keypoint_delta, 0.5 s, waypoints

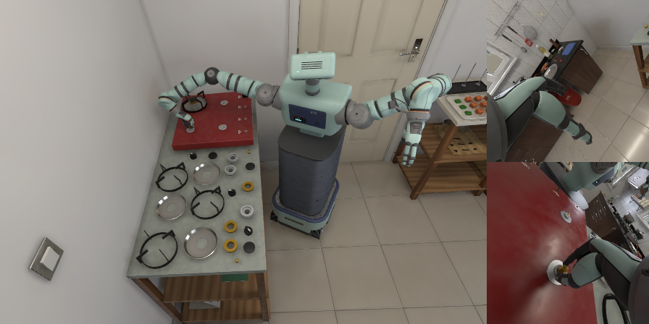R -411 1036 1260, -1 100 -1, 93 0 -38, 8, tips 13 25 104, 13 55 105, 6 36 61. L 477 733 671, 0 100 0, 24 0 97, 81, tips 13 10 103, 18 -89 104, 3 -90 105. Base. Camera 1118, -7 73 68, 100 9 0

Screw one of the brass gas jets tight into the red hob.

R500500499502501471500501534t500500500i500500500m500501501 L500500500500500500500500500 B500500500
